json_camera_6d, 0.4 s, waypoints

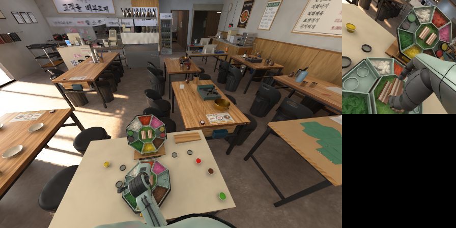R -174 410 737, 1 76 65, -13 -64 76, 32, tips 19 21 149, 19 91 150, 8 53 80, -14 50 71. Base. Head 38 40. Camera 1684, 0 -77 -64
{"arm": {"position": [-0.174, 0.410, 0.737], "rotation": [-0.992, 0.086, -0.094, -0.127, -0.640, 0.758], "gripper": 0.032, "thumb": [0.019, 0.021, 0.149], "index": [0.019, 0.091, 0.150], "middle": [0.008, 0.053, 0.080], "ring": [-0.014, 0.050, 0.071]}, "base": [0.000, 0.000, 0.000], "head": [0.662, 0.698]}

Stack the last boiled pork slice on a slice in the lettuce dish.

{"arm": {"position": [-0.182, 0.416, 0.730], "rotation": [-0.991, 0.082, -0.101, -0.130, -0.634, 0.762], "gripper": 0.018, "thumb": [0.019, 0.025, 0.149], "index": [0.020, 0.085, 0.149], "middle": [0.008, 0.053, 0.081], "ring": [-0.014, 0.051, 0.071]}, "base": [0.000, 0.000, -0.001], "head": [0.661, 0.698]}
